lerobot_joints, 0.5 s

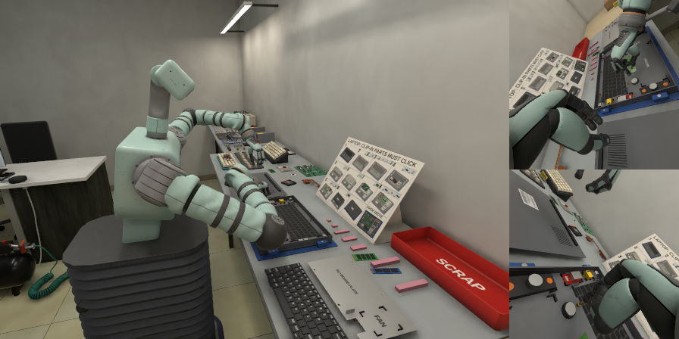R joints 67 28 -65 124 48 -103 99, 434 64 60, 22 13 -97, 83 49 26, 0, tips 17 37 67, 14 40 105, 5 36 63. L joints 67 97 -49 124 123 -58 3, 451 250 161, 1 0 -100, -57 82 0, 16, tips 13 -25 105, 17 -53 106, 4 -54 105. Torso joints 179. Base. Camera 172 -907 534, 22 92 -32, 97 -24 -3
{"right_j1.pos": 66.8, "right_j2.pos": 27.8, "right_j3.pos": -64.9, "right_j4.pos": 124.2, "right_j5.pos": 47.6, "right_j6.pos": -102.8, "right_j7.pos": 98.5, "right_grip.pos": 0, "right_thumb_x.pos": 17.4, "right_thumb_y.pos": 36.7, "right_thumb_z.pos": 67.5, "right_index_x.pos": 14.5, "right_index_y.pos": 39.9, "right_index_z.pos": 104.5, "right_middle_x.pos": 5.0, "right_middle_y.pos": 36.3, "right_middle_z.pos": 62.7, "left_j1.pos": 66.6, "left_j2.pos": 97.2, "left_j3.pos": -49.2, "left_j4.pos": 123.8, "left_j5.pos": 123.2, "left_j6.pos": -58.0, "left_j7.pos": 3.0, "left_grip.pos": 20, "left_thumb_x.pos": 12.8, "left_thumb_y.pos": -25.1, "left_thumb_z.pos": 104.6, "left_index_x.pos": 17.3, "left_index_y.pos": -53.5, "left_index_z.pos": 105.8, "left_middle_x.pos": 3.9, "left_middle_y.pos": -53.5, "left_middle_z.pos": 104.7, "t1.pos": 178.8, "forward.pos": 0.0, "left.pos": 0.0, "turn_left.pos": 0.0}

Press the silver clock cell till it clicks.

{"right_j1.pos": 64.3, "right_j2.pos": 27.6, "right_j3.pos": -67.5, "right_j4.pos": 122.2, "right_j5.pos": 42.2, "right_j6.pos": -98.6, "right_j7.pos": 97.2, "right_grip.pos": 0, "right_thumb_x.pos": 18.2, "right_thumb_y.pos": 37.4, "right_thumb_z.pos": 67.5, "right_index_x.pos": 14.1, "right_index_y.pos": 40.6, "right_index_z.pos": 105.1, "right_middle_x.pos": 5.0, "right_middle_y.pos": 36.3, "right_middle_z.pos": 62.6, "left_j1.pos": 66.6, "left_j2.pos": 97.2, "left_j3.pos": -49.2, "left_j4.pos": 123.7, "left_j5.pos": 123.3, "left_j6.pos": -58.1, "left_j7.pos": 3.0, "left_grip.pos": 19, "left_thumb_x.pos": 13.0, "left_thumb_y.pos": -25.4, "left_thumb_z.pos": 104.2, "left_index_x.pos": 17.3, "left_index_y.pos": -54.0, "left_index_z.pos": 105.3, "left_middle_x.pos": 3.9, "left_middle_y.pos": -53.6, "left_middle_z.pos": 104.7, "t1.pos": 178.8, "forward.pos": 0.0, "left.pos": -0.2, "turn_left.pos": 0.0}
